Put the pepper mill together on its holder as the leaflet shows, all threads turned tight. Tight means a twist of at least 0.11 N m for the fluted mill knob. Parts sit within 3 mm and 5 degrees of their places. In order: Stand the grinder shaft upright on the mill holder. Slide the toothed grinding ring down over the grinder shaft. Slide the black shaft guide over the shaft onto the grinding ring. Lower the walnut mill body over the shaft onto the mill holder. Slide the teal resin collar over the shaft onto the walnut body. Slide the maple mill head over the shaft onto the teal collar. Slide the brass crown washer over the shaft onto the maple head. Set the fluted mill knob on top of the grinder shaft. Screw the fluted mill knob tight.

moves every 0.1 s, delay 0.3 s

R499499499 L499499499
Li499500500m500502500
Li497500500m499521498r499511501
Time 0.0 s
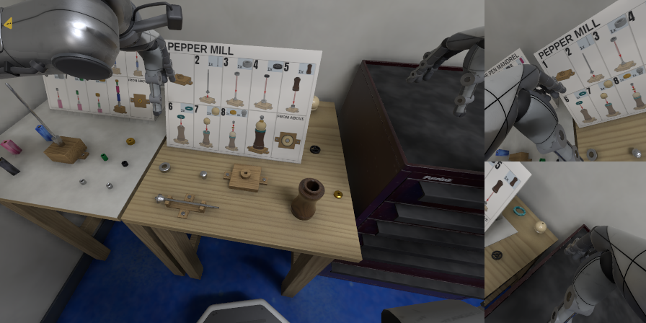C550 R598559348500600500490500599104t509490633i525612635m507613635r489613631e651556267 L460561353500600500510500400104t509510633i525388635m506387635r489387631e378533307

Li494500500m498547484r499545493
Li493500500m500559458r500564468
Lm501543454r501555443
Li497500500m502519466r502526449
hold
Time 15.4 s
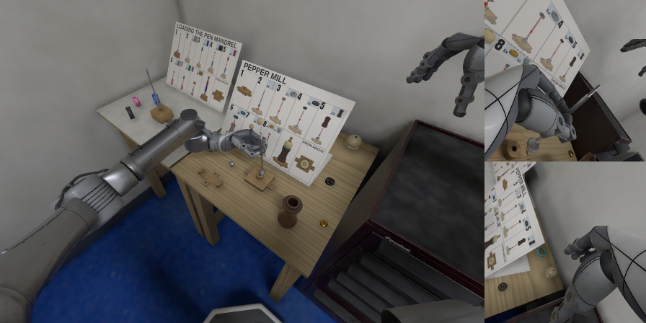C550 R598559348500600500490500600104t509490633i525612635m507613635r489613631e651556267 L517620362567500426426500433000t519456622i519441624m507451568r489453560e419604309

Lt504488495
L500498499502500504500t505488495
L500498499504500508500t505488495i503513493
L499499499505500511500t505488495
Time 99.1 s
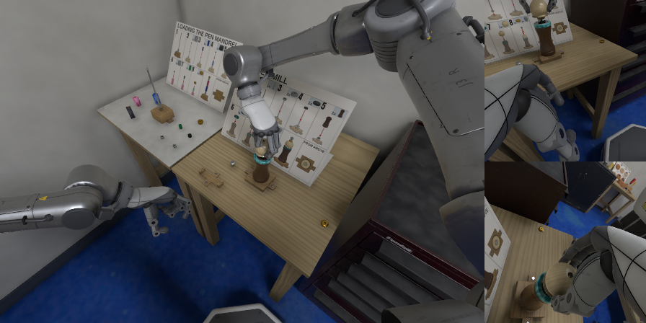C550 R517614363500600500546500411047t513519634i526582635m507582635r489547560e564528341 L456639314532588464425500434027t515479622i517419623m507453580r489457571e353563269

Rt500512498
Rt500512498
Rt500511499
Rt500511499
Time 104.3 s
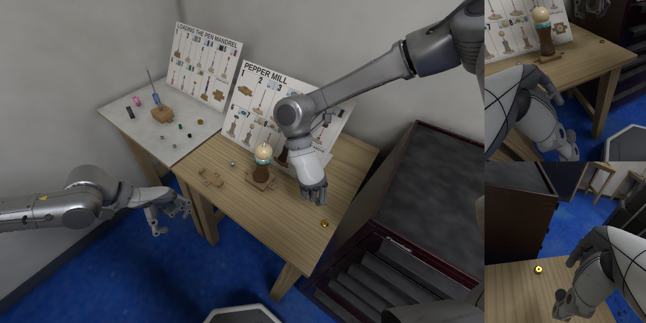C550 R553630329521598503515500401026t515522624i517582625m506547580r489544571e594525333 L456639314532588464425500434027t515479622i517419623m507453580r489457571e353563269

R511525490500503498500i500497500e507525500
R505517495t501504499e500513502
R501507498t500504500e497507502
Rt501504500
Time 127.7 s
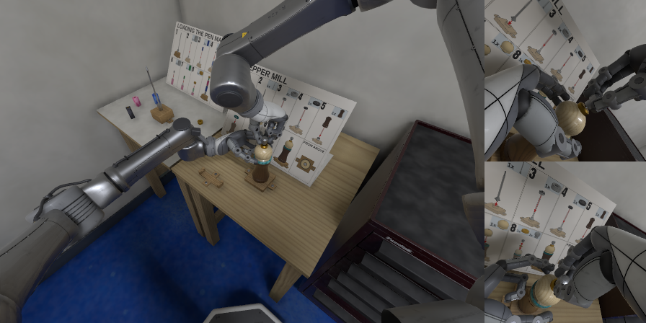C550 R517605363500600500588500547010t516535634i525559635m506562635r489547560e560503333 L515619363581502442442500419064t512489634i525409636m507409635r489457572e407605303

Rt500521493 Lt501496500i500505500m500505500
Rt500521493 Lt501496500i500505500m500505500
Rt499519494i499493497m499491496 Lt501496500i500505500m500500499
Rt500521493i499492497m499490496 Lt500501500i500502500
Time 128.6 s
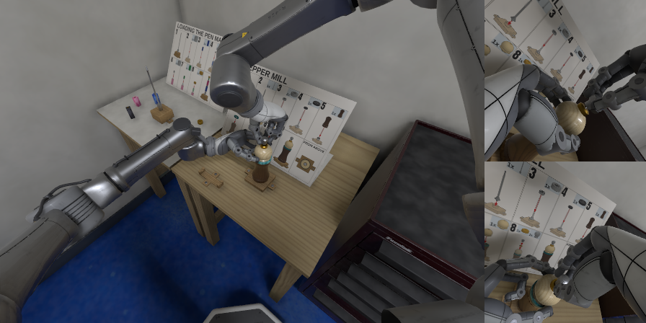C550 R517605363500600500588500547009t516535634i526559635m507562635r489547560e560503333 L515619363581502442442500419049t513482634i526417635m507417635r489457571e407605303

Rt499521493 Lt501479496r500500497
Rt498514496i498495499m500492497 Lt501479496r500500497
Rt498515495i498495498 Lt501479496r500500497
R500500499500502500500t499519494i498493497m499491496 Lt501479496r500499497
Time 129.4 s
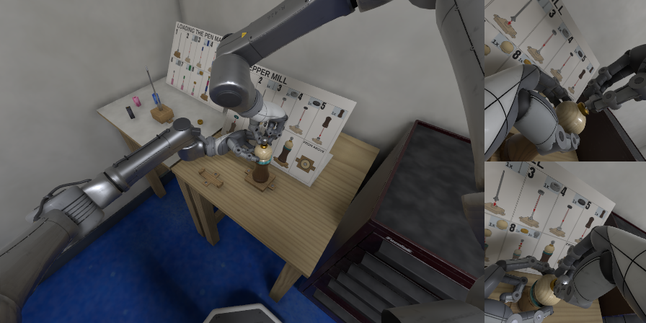C550 R517605363500600500592500538010t516535634i526559635m506562635r489547560e559504334 L515619363581502442442500419047t513481634i526418635m507417635r489456563e407605303

R501500498500554500500t499520494 Lt501479496r500498499
R501500498500554500500t499519494 Lt501479496
R501500498500554500500t499519493 Lt501479496
R501500498500554500500t499519493e516521506 Lt501478496
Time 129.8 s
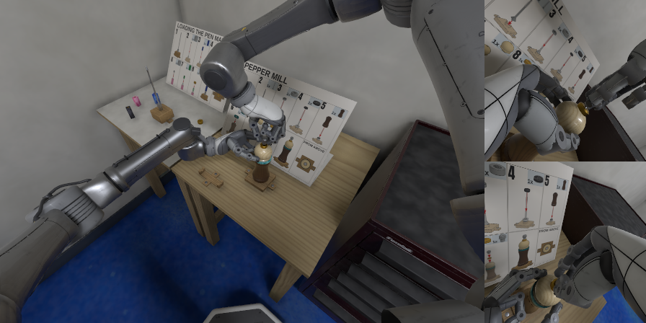C550 R517605363500600500595500470010t516535634i526559635m507562635r489547560e557511337 L516618363581502442442500419047t513481634i526418635m507417635r489454561e407605303

R501500498500555501500t499519493 Lt501478496
R501500498500555501500t498519494 Lt501478496
R501500498500554501500t498519494e535509498 Lt501478496
R500500498500555501500t498519494 Lt501478496
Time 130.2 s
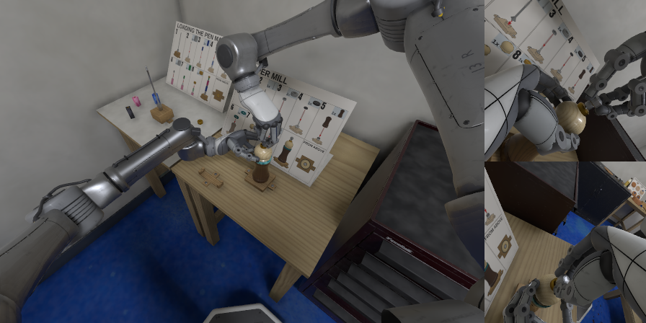C550 R517605362501600500542500409010t516535634i525560635m507562635r489547560e564520339 L515619363581502442442500419047t513481634i526418635m507417635r489453560e407605303

R500500498500555501500t498519494 Lt501478496
R500500499500555501500t498519494 Lt501478496
R500500499501555501500t498519494e545494483 Lt501478496
R499500499501555502500t498519494 Lt501478496
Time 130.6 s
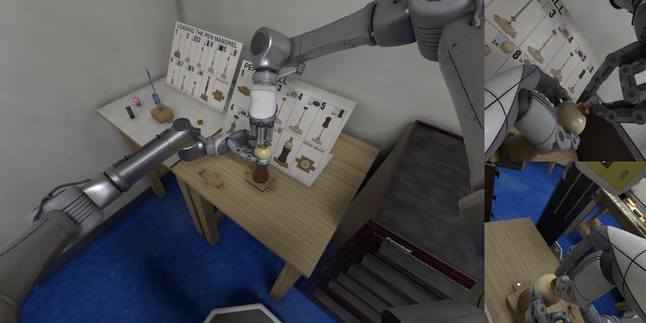C550 R517605362501600500462501408010t516535634i525560635m507562635r489547560e581521336 L515619363581502442442500419047t513481634i526418635m507417635r489453560e407605303

R499500499501554502500t498519494 Lt501478496
R499500500501553502500t498519493e527482480 Lt501478496
R499500500501546501500t498520493 Lt501478496
R499499499500535501500t498520493 Lt501479496
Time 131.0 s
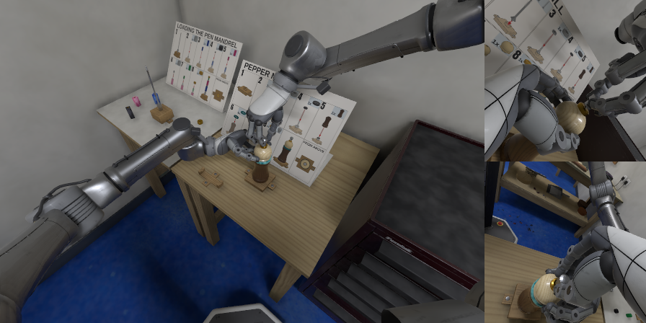C550 R516605362501600500406501465010t516535634i525559635m507562634r489547560e599516328 L515619364581502442442500419047t513481634i526418635m507417635r489453560e407605303

R499499499501519501500t498519494 Lt501479496
R500500500501506501500t498519494 Lt501479496
Rt497516495i499495499m500492497 Lt501479496
Rt497518494i499494498m500491496 Lt501479496m500512497
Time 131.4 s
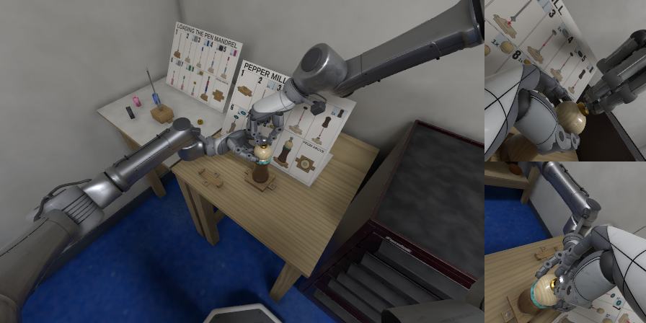C550 R516605362500600500401500517010t516535634i525559635m507562635r489547560e602507322 L515619364581502442442500419047t513481634i526418635m507417635r489453560e407605304

Rt497519494i499493498 Lt501479496
Rt498515496i499495498m499493497 Lt501479496
Rt499505499i499498500m499497499 Lt501479496
Rt500499500i499501500m499500500 Lt501479496
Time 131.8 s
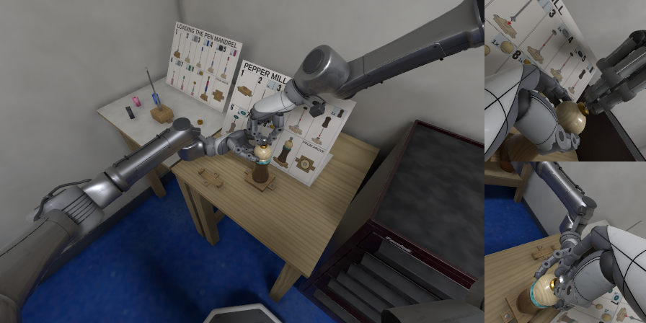C550 R516605362500600500402500518010t516535634i526559635m507562635r489547560e603507322 L515619364581502442442500419047t513481634i526418635m507417635r489453560e407605303

Rm500501500 Lt501479496
R500500499t500499500i500501500 Lt501479496
Ri500501500m501501500 Lt501479496
Rt500498500i500503500m501503500 Lt501479496
Rt499496499i500505499m500505499 Lt501479496
Ri500505499m500504500 Lt502478496
Rt500499500m500503500r500499501 Lt502478496
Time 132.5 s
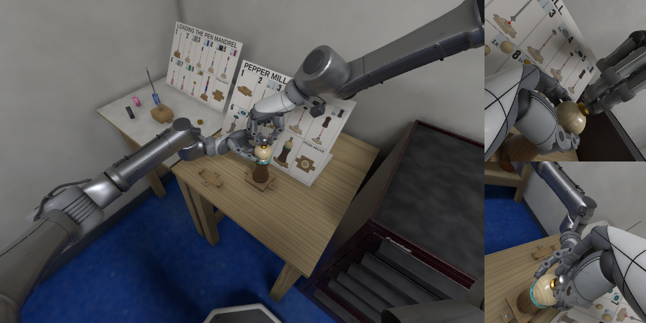C550 R516605362500600500402500518015t515532634i526562636m507565635r489547560e603507322 L515619363581502442442500419047t513481634i526418635m507417635r489453560e407605303

R499499498500498500500i500504501r500498505 Lt502478496
R499499498500487500500t500503501r500499506 Lt502478495
R499499499500473499500r500499506 Lt502478495
R499500499500459499500i500501500r500499506 Lt502478495
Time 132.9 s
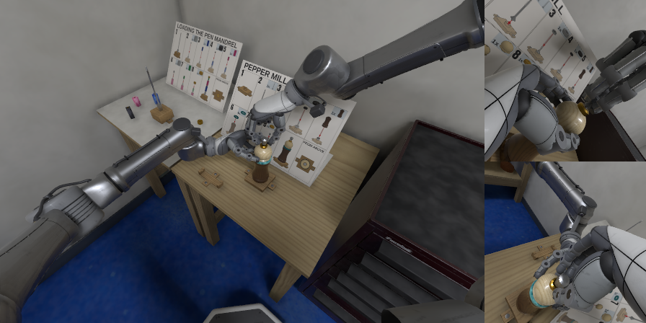C550 R516605362500600500401500516023t515529634i525567635m507569635r489546562e603508322 L515619363581502442442500419047t513481634i526418635m507417635r489453560e407605303

R499499499500450500500 Lt502479496
R499499499499447500500r500499503 Lt502479496
R499499498499446500500 Lt502479496
R499499498500445499500e451512521 Lt502478496
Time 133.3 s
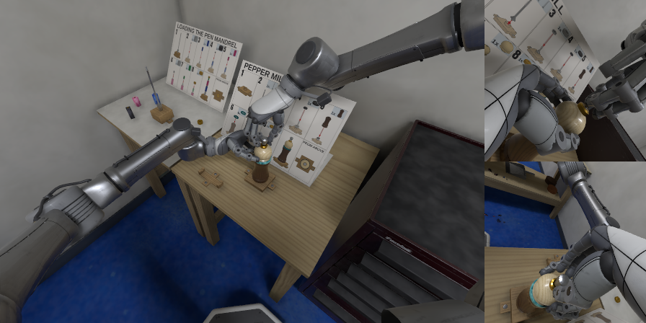C550 R516605362500600501408500460022t515531635i525570636m507569635r489544570e599516328 L515619363581502442442500419047t513481634i526418635m507417635r489453560e407605303

R499499498500445499500 Lt502478496
R499499498500446498500 Lt502479496
R500499498500446498500e450501510 Lt502479496
R500498498500445498500 Lt502478496m499513496
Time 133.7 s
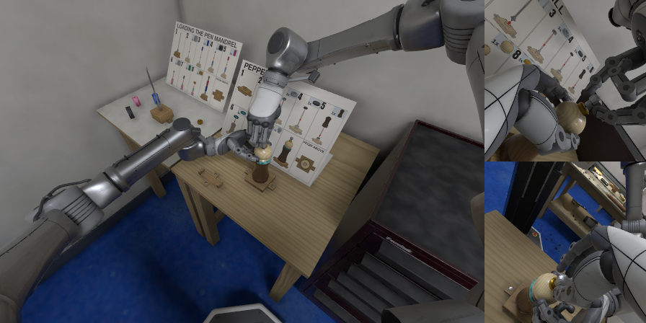C550 R516605362498600501467500406022t515531635i525570636m507569635r489544571e581522336 L515619363581502442442500419047t513481634i526418635m507417635r489453560e407605303

R500498498500445498500 Lt502478496
R500498499501445499500 Lt502478496
R501499499501446499500e473484497 Lt502478496
R501498499501446498500 Lt502478496
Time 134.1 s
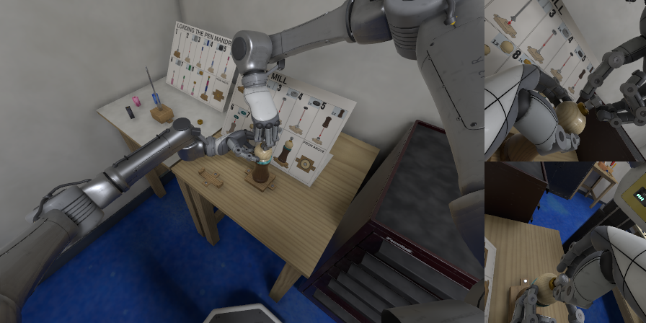C550 R517605362499600500547500412022t515532635i525570636m507569635r489544571e564520339 L515619363581502442442500419047t513481634i526418635m507418635r489453560e407605303

R501498499501445498500 Lt502478496m500512497
R501498499500445499500 Lt502478496
R501498500500447499500e501479492 Lt502478496
R501498500501455500500 Lt502478496
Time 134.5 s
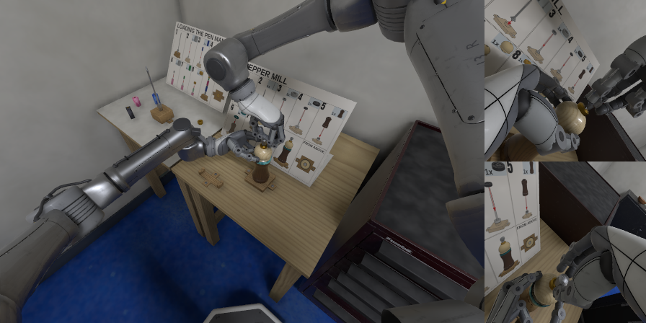C550 R517605362499600500597501476022t515532635i525570636m507569635r489544571e557512337 L516619363581502442442500419047t513481634i526418635m507418635r489453560e407605303

R501498499501466500500t501503500i500498500m500499501 Lt502478496
R500499499501481500500t500502500i500494500m500496501 Lt502478496
Lt502478496
Ri500494500m500494500 Lt502478496
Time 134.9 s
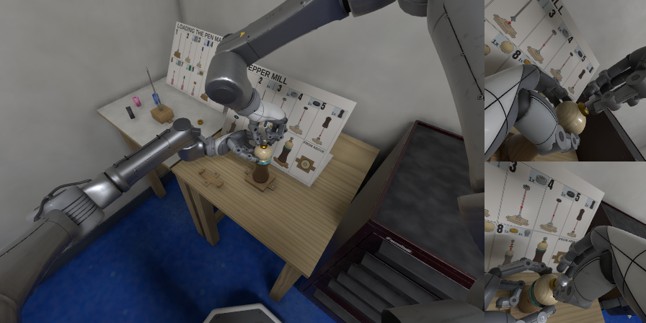C550 R517605362500600500591500542021t515532635i525570636m507569635r489544571e560504334 L515619363581502442442500419047t513481634i526418635m507418635r489453560e407605303

R501499499500502500500i500494500m500494500 Lt502478496
R501499499500503500500i500494500m500494500 Lt502478496
R501499498500505500500i500493499m499499499 Lt502478496
R500499498500515500500t501511497i499497498m499496497 Lt502478496
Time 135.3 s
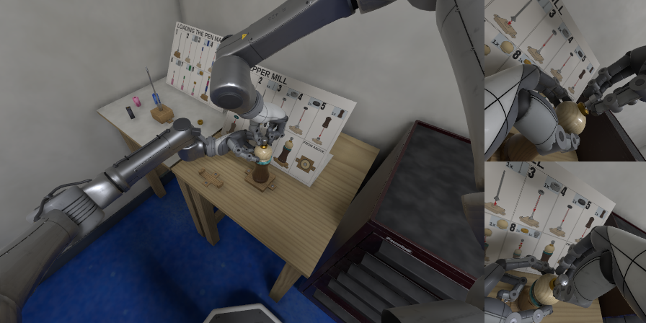C550 R517605362500600500589500546014t515532635i526563636m507563636r489544571e561503333 L516619363581502442442500419047t513481634i526418635m507418635r489453560e407605303

R500500498500527500500t502519494i498495497m499493496r500500497 Lt502478496
R500500499500540500500t503523493i498493497m500492497 Lt502478496
R500499499500549500500t502522492i498490496m500491496r500500497e491521508 Lt502478496
R500499498500553500500t502521493r500500497 Lt502478496
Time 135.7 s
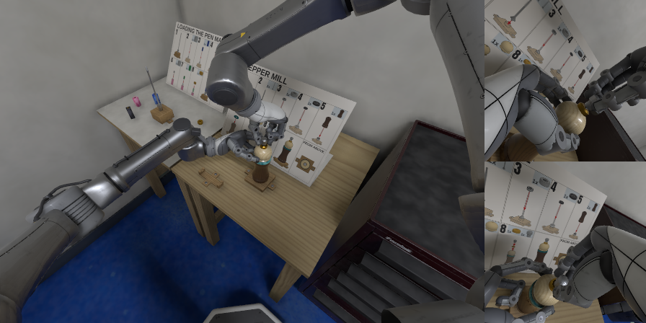C550 R517605362500600500597500523011t516533634i526561636m507561635r489544570e559506335 L515619363581502442442500419047t513481634i526418635m507418635r489453560e407605303

R500499498500554500500t502521493r500500497 Lt502478496
R500499499500553501500t502521493r500500497 Lt502478496
R500499499500553501500t502521493r500501497e516519505 Lt502478496
R500499499500554501500t502521493r500501497 Lt502478496
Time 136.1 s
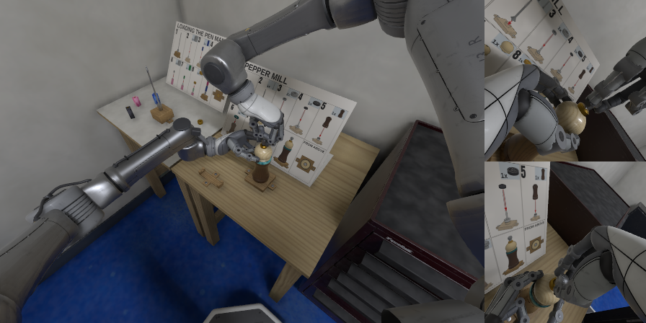C550 R517605362501600500585500448010t516535634i526560635m507561635r489544566e558515338 L516619363581502442442500419047t513481634i526418635m507418635r489453560e407605303

R500499499500554501500t502521493r500501497 Lt502478496
R501499499500554501500t502521493 Lt502478496
R501499500500554501500t502521493r500501498 Lt502478496
R500499500500554501500t502521493e541500491 Lt502478496
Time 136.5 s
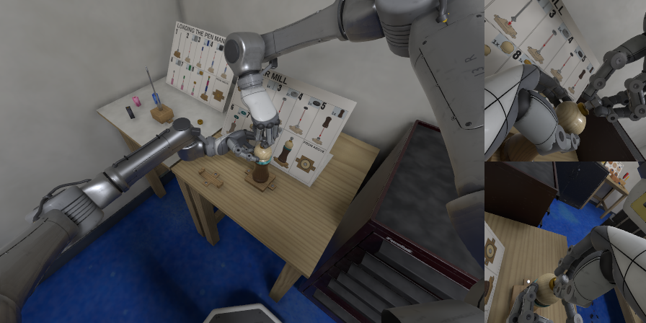C550 R517605362501600500521500402010t516535634i526561635m507561635r489545562e568521339 L515619363581502442442500419047t513481634i526418635m507418635r489453560e407605303

R500499499501554501500t502521493r500502499 Lt502478496
R500499499501554501500t502521493 Lt502478496m500512496
R501499500501554502500t502521493 Lt502478496
R501499500501554502500t502521493 Lt502478496
